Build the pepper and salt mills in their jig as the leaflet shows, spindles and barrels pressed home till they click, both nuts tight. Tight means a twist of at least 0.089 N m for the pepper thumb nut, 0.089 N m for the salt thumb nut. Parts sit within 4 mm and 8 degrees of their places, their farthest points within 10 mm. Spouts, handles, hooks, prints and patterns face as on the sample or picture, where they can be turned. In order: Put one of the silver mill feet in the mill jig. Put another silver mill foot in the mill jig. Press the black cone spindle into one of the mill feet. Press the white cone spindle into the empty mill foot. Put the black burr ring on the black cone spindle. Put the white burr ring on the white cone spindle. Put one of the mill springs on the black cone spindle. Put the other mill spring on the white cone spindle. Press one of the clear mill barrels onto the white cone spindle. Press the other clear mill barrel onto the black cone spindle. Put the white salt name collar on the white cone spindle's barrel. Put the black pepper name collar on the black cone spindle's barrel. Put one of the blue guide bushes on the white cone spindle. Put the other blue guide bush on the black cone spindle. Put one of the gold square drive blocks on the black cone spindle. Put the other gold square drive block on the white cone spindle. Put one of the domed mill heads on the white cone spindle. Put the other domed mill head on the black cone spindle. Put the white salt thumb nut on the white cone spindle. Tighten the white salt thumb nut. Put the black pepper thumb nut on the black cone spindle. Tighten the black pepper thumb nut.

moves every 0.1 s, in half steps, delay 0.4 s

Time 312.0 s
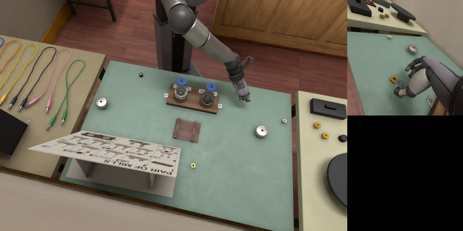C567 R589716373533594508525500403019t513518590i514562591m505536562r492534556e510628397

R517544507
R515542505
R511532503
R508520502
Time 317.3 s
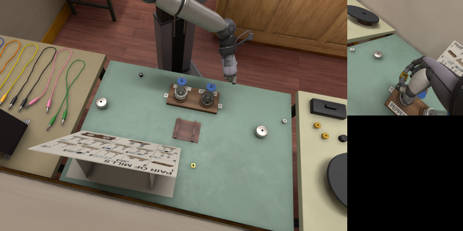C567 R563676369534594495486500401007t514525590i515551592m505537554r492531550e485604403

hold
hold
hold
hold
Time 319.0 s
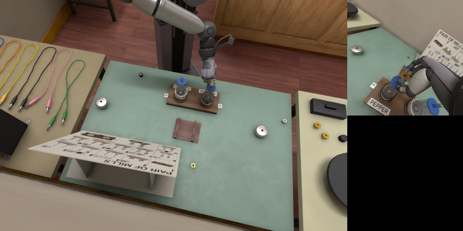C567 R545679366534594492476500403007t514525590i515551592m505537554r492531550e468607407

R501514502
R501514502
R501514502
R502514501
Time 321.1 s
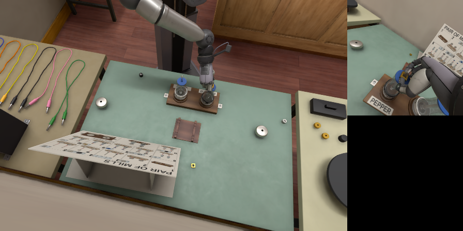C567 R545688366534594492476500403008t514524590i515552592m505537554r492531550e471610404

Rm500499506r500502505
Rm500500505
hold
Rr500501501
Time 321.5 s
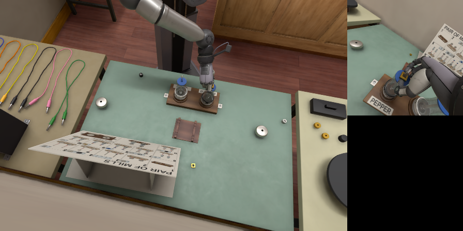C567 R545688366534594492476500403017t514518591i514558592m505537556r492531551e471610404

Rm500500501
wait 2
R493476502
R484450505500502500500
R474422511498508499500e455478530
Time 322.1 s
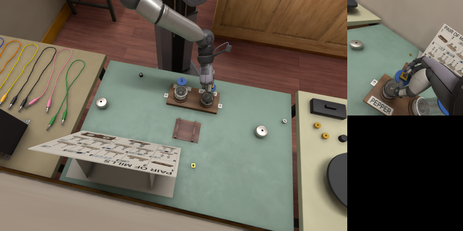C567 R545688366534594492476500403019t513517591i514561592m505536562r492534555e471610404

R471410518500512500500e452476534
R478418525500514500500
R487438528499510502500
R496464522499506502500
R500482513
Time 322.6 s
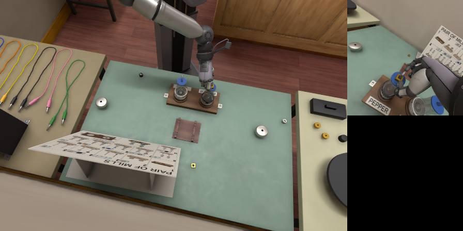C567 R542682367534594491475500403019t513517591i514561592m505536562r492534555e467608406

hold
hold
hold
hold
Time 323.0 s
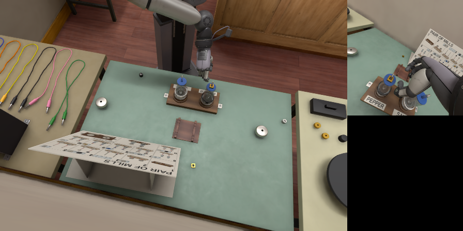C567 R539671370533594489469500405019t513517591i514561592m505536562r492534555e462605410

hold
R504500501
hold
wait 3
B501500499
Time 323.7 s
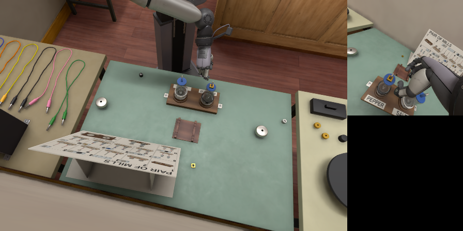C567 R539670371533594489468500405019t513517591i514561592m505536562r492534555e462604411

B504502494
B511505483
B520510469
B529513457
B536516446
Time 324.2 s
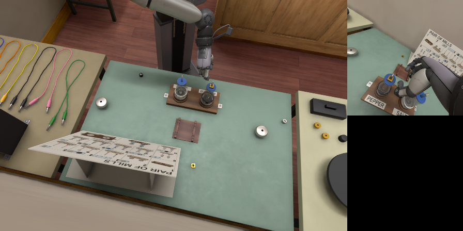C567 R540671371533594489468500405019t513517591i514561592m505536562r492534555e463604410

B542518437
B547520429
B551521424
B553521421
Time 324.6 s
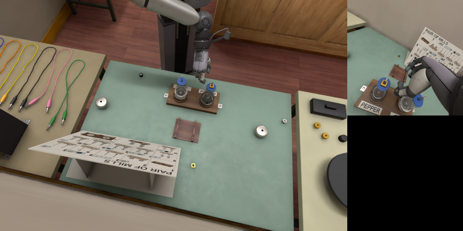C567 R535670365532594486461500408019t513517591i514561592m505536562r492534555e462604410

B553521421
B552521422
B550521425
B546519431
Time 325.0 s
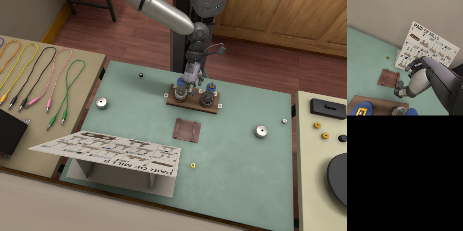C567 R524670351529594480443500418019t513517591i514561592m505536562r492534555e461604410

B540517439
B534514448
B527512459
B519509472
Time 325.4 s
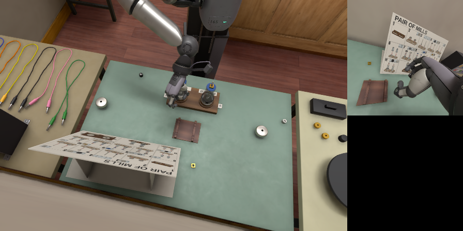C567 R508671337523594474426500433019t513517591i514561592m505536562r492534555e460604410

B510505485
hold
hold
hold
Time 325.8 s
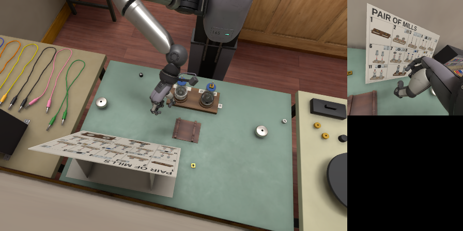C567 R494671330519594471417500445019t513517591i514561592m505536562r492534555e458604410

hold
hold
R523510501500504500500
R544524505500510500500
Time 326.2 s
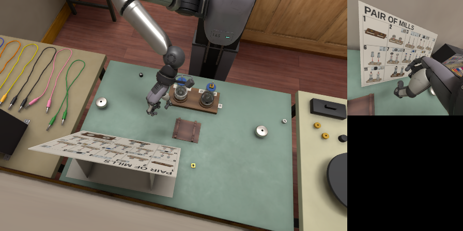C567 R492671330518594470415500447019t513517591i514561592m505536562r492534555e458604410

R571546501500516500500
R588566491500522500500
R600580480500526500500
R605586469500530500500
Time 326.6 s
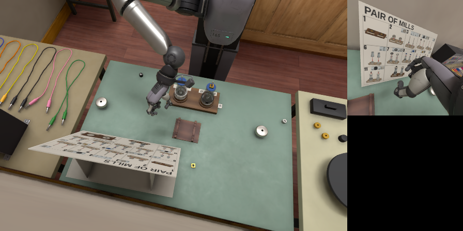C567 R493671330518594470415500447019t513517591i514561592m505536562r492534555e459604409

R607584457500530500500
R606580447500532500500
R596576431500530500500
R584572417500530500500
